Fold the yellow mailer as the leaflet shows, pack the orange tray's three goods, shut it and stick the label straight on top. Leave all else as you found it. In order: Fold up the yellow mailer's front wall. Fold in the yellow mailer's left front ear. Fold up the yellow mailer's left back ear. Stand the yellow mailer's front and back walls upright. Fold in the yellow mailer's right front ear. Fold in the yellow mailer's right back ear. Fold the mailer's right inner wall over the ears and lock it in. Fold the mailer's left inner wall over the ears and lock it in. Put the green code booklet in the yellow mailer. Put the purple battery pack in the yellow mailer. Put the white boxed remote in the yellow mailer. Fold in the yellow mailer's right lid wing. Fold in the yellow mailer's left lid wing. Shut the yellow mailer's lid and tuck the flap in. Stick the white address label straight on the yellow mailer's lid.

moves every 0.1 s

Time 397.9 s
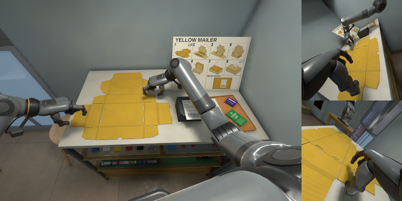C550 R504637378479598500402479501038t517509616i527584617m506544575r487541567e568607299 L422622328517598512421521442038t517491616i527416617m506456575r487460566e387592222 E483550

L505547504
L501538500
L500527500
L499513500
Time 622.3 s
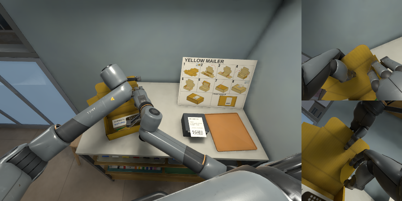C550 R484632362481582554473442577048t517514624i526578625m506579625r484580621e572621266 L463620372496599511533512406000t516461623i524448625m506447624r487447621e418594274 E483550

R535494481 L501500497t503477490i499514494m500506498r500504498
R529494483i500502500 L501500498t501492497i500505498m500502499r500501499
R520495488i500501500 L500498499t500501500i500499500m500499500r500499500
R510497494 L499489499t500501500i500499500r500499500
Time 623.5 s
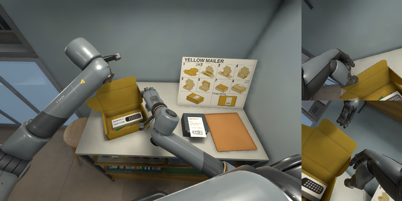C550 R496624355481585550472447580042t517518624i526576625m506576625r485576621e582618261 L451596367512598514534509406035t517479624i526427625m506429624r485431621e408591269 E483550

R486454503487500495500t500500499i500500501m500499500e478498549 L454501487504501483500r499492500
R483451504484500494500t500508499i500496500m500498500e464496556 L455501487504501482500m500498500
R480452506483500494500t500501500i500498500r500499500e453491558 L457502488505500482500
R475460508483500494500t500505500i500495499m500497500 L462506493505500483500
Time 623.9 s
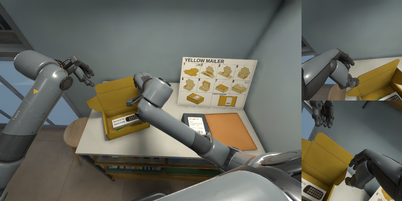C550 R489605356489595530468468589033t517523623i526572625m506573625r485573621e568616284 L433596362538590520535506407044t517483624i526423625m506423625r485423621e400598251 E483550

R469469510484500494500t501512498i499491499m500495499 L468511499504501483500
R462479513487500495500t500499500i500501500m500499500 L475516506504501482500
R455488516492500497500i500503500m500501500e461472535 L481520510504500482500
R453496516497500499500e473472529 L484521512504500483500
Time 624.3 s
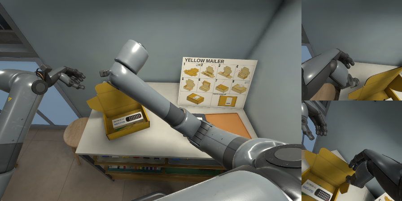C550 R473595361496599510466489593029t517525623i526570624m506571624r485573621e547605303 L422603363561575525535503406044t517483624i526423625m506423625r485423621e401602244 E483550

R455500515e480474523 L485521512505501483500
R464501512m500501500e486478518 L485523512505501482500
R476501508e490486511 L487525511504501484500
R488501504 L497531508503500489500
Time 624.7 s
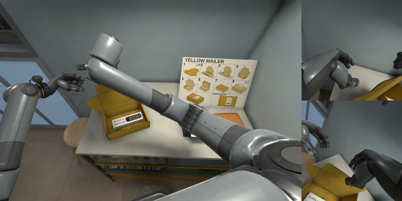C550 R456595366497599510466490593034t517522623i526572624m506572624r485573621e539596311 L416612369579555528533500406044t517483624i526423625m506423625r485423621e405605245 E483550

R497501501500500501500 L507538506502499494500
L511534503
L510525501500500500500
L505513500
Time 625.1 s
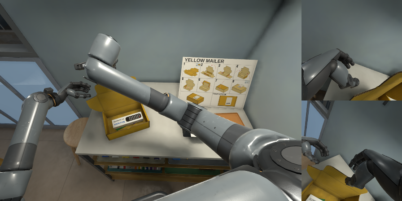C550 R455595366496599510466490593034t517522623i526572624m506572624r485573621e538595311 L419626370581550529534500406044t517483624i526423625m506423625r485423621e410609245 E483550

L501504500
hold
hold
R501509500
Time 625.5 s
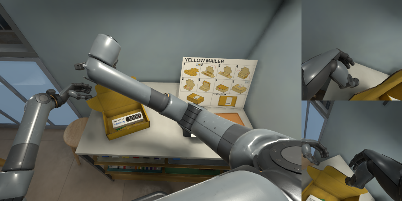C550 R455595366496599510466489593034t517522623i526572624m506572624r485573621e539595311 L420628370581550529534500406044t517483624i526423625m506423625r485423621e410609246 E483550

R501519500
R500527500
R500531500
R500533500
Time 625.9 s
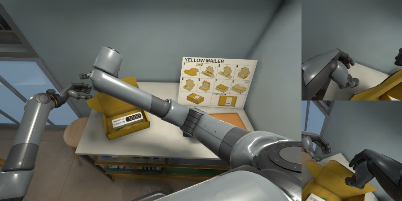C550 R455606366496599510466490593034t517522623i526572624m506572624r485573621e541600308 L420627370581550529534500406044t517483624i526423625m506423625r485423621e410609245 E483550

R500532500
R501527499
R501520499
R500511500
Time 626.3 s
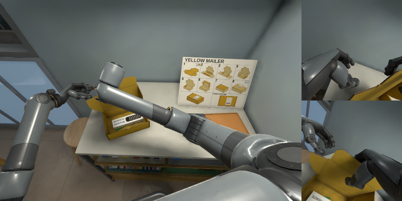C550 R455618366496599510466489593034t517522623i526572624m506572624r485573621e544603305 L420627370581550529534500406044t517483624i526423625m506423625r485423621e410609246 E483550

R500504500
hold
Rt500502500i500498500m500497500r500498500
Rt500504500i500496500m500495500r500495500
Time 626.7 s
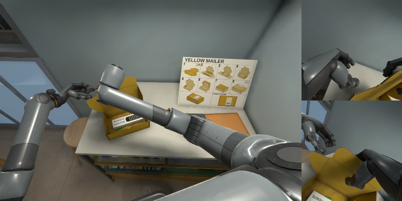C550 R456619366496599510466489593032t517522623i526571624m506571624r485572621e544604304 L420627370581550529534500406044t517483624i526423625m506423625r485423621e410609246 E483550

Rt500504500
Rt500504500i500496500m500495500r500495500
Rt500503500i500496500m500495500r500495500
Rt500503500i500496500m500495500r500495500
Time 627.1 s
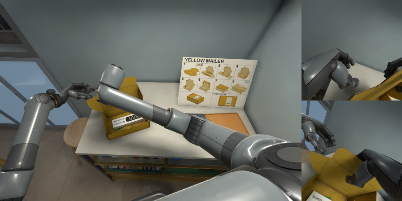C550 R456619366496599510466489593022t517527623i525566624m506564625r486565621e544604304 L420627370581550529534500406044t517483624i526423625m506423625r485423621e410609246 E483550

Rt500503500i500496500m500495500r500495500
Rt500503500i500496500m500495500r500495500
Rt500504500i500496500m500495500r500495500
Rt500504500i500496500m500495500r500495500
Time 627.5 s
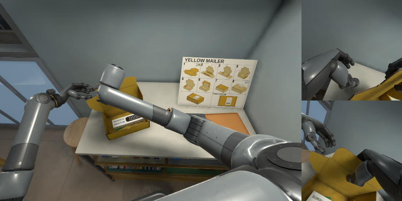C550 R455619366496599510466489593013t517531623i525561624m506558625r486559621e544604304 L420627370581550529534500406044t517483624i526423625m506423625r485423621e410609246 E483550

Rt500504500i500496500m500495500r500495500
Rt500504500i500496500m500495500r500495500
Rt500504500i500496500m500495500r500495500
Rt500504500i500496500
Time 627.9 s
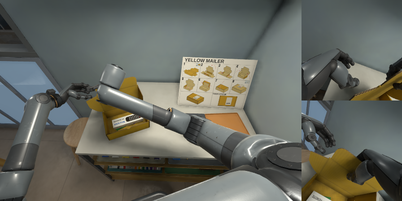C550 R456619366496599510466489593003t517535623i524557624m506553625r487553621e544604304 L420627370581550529534500406044t517483624i526423625m506423625r485423621e410609245 E483550

Rt500504500i500496500m500499500
Rt500499500i500495500
Rt500506498i500498499m500497498
Rt502518493i499493496m500493496r500497499
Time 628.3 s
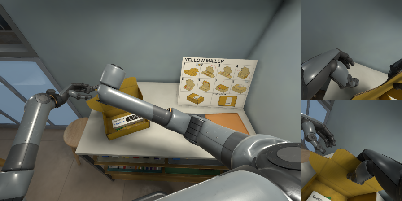C550 R455619366496599510466489593000t517536623i524552624m506552625r487553621e544604304 L420627370581550529534500406044t517483624i526423625m506423625r485423621e410609246 E483550

Rt503528487i499488493m500491495r500495498
Rt504529486i499487493m500490495
R500500500t504528487i499487494r500494498
R499502502t504527488
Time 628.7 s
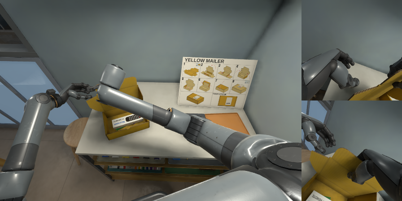C550 R455619366496599510466489593000t516538623i524552623m506552624r487552621e544604304 L420627370581550529534500406044t517483624i526423625m506423625r485423621e410609246 E483550

R499505504
R499508504
R499510504e501498502 L499501500
R499511503 L500503495498499497500
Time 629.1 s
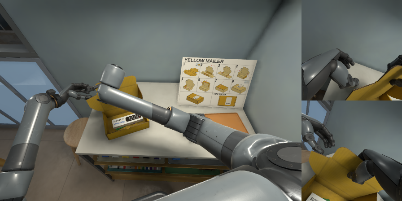C550 R454619369496599511466488593000t516538623i524552623m506552624r487552621e543603306 L420627370582550529534500406044t517483624i526423625m506423625r485423621e410609246 E483550

L502505489497499495500
L505504483498499494500
Rt505527488r501494497 L509502480500499494500
L514502481501500494500t499502500
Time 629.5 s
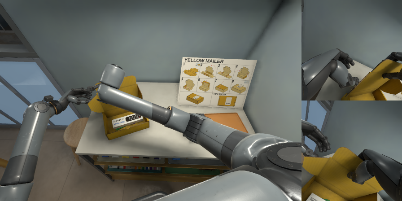C550 R454619369496599511466489593000t516538623i524552623m506552624r487552621e543603306 L423628362585543530536495407039t517479623i526423625m506423625r485423621e411612239 E483550

L519502485502500493500t499504500
L523501492503500492500t499507500
L526501499503500492500t500509501
L526502507502500492500t500509501
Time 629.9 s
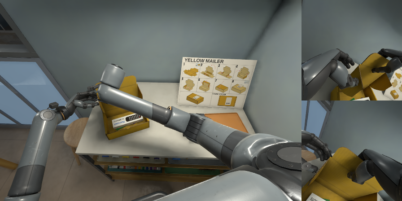C550 R455619369496599511466488593000t516538623i524552623m506552624r487552621e544603306 L433628359589532532536495407044t516483624i526423625m506423625r485423621e417616233 E483550

L524502513502500492500t501507500
L518501513502500494500
L511501510502500496500
L506501506t501500500
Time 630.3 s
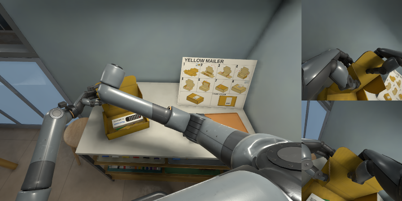C550 R454619369495599511466488593000t516538623i524552623m506552624r487552621e544603306 L440628363591524533535495406049t516489623i526423625m506423625r485423621e421618236 E483550

Lt501498501
Lt501497501
Lt501500500i500504499m500503499r500503500
Lt501500500i499506500m500505500r500505500
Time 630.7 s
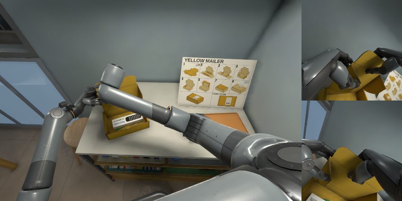C550 R454619369495599511466488593000t516538623i524552623m506552624r487552621e544603306 L440628363591524533535495406046t516488624i526425625m506424624r485424621e421618236 E483550

Ri499488494 Lm500505500
Li500505500m500505500r500505500
Li499506500m500505500r500505500
Li499506500m500505500r500505500
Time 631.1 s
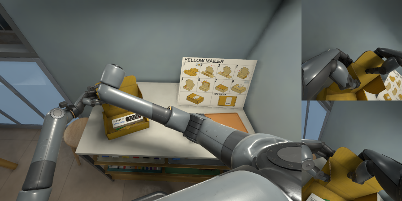C550 R454619369495599511466488593000t516538623i524552623m506552624r487552621e544603306 L440628363591524533535495406040t516488624i525432625m506431625r485431621e421618236 E483550

Lt500499500i499506500m500505500r500505500
Li499506500m500505500r500505500
Li499507500m500505500r500505500
Li499506500m500505500r500505500
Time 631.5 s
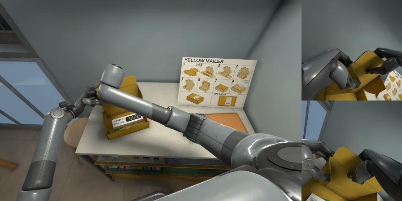C550 R454619369495599511466488593000t516538623i524552623m506552624r487552621e544603306 L440628363591524533535495406033t516488624i525440625m506437625r486437621e421618236 E483550

Li499507500m500505500r500505500
Rt506527488i499489495r501493496 Li500502499m500505500r500505500
L500501502m500505500r500505500
R500510501 L500501502t501494500i500505499m500501500r501506500
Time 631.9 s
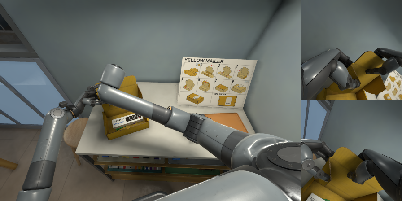C550 R454619369495599511465489593000t517538623i524552623m506552624r487552621e544603306 L440628363591524533535495406030t516488624i525442625m506442625r486442621e421618236 E483550

Lt501482498i499511497m500502498r500502499
Lt502471494i499517494m500505496r500504498
Lt503466491i498520491m500509495r501506497
Rr500494497 Lt503476493i498520491m500509496
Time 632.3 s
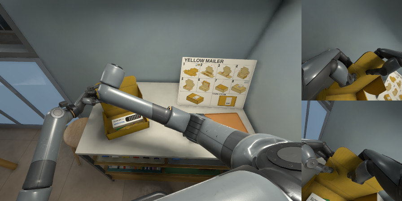C550 R454619368495599510465489593000t517538623i524552623m506551624r487552620e543603306 L440628364591524533535495407002t517464620i524447624m506445622r487445620e421618236 E483550

Rt504528487i499488494r500497499 Lt502483495i498523491m500511497r500505498
Li498523491m500511497r500505498
R499510502 Lt502485495
R499510502 Li498523489
